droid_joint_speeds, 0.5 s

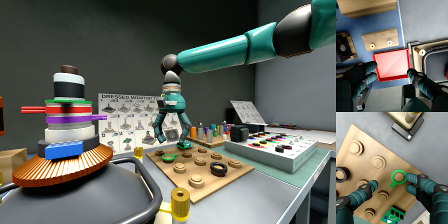R joints 122 49 -85 89 100 -84 4, 547 -68 93, 0 0 -100, 48 88 0, 49, tips 0 -34 146, 12 32 146, -12 33 147. L joints 132 112 -78 131 -62 99 -30, 346 333 228, 0 0 -100, 17 -99 0, 53, tips 0 36 145, 12 -34 146, -12 -35 147. Torso joints 364. Base. Head -7 2. Camera 183 -11 195, 99 -12 -4, -12 -99 0

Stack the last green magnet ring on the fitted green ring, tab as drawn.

[-0.07, -0.14, -0.01, -0.25, -0.04, 0.03, -0.24, 0.61, 0.000, 0.000, 0.000, 0.000, 0.000, 0.000, 0.000, 0.000, 0.000, 0.00, 0.00, 0.00, 0.00, 0.00, 0.00, 0.00, 0.57, 0.000, 0.000, 0.000, 0.000, 0.000, 0.000, 0.000, 0.000, 0.000, 0.000, 0.000, 0.000, 0.000, 0.00, 0.00]
